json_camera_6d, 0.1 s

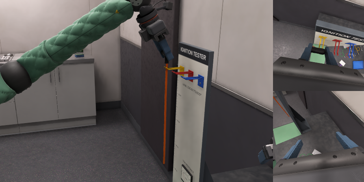R 336 136 615, 18 40 90, 97 -21 -10, 110. L 99 -119 931, 46 79 40, 29 29 -91, 41. Camera 689, 0 -95 -30
{"right": {"position": [0.336, 0.136, 0.615], "rotation": [-0.146, -0.892, 0.427, 0.972, -0.209, -0.104], "gripper": 0.110}, "left": {"position": [0.099, -0.119, 0.931], "rotation": [0.838, -0.538, 0.090, 0.285, 0.292, -0.913], "gripper": 0.041}}

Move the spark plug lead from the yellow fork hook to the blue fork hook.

{"right": {"position": [0.336, 0.136, 0.616], "rotation": [-0.147, -0.892, 0.427, 0.972, -0.210, -0.105], "gripper": 0.110}, "left": {"position": [0.082, -0.116, 0.920], "rotation": [0.840, -0.535, 0.092, 0.284, 0.290, -0.914], "gripper": 0.039}}
